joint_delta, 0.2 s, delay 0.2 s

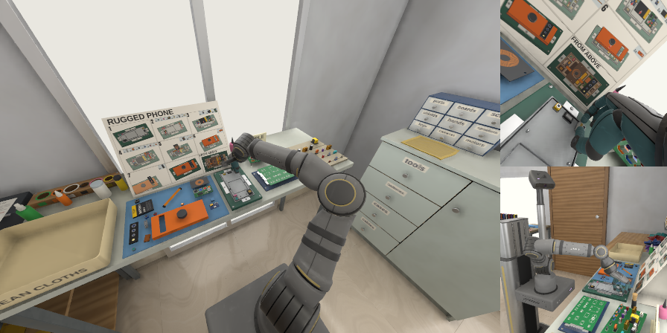R joints 74 47 90 98 -67 52 33, 549 -77 871, 0 0 -100, 100 -7 0, 2, tips 14 28 91, 15 49 92, 5 36 58. Torso joints 367. Base. Camera 16 119 1351, 69 -35 -63, -46 -89 0

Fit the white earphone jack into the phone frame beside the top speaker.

R498501496502497496502498t500502499i500498499m500500500 B500500500
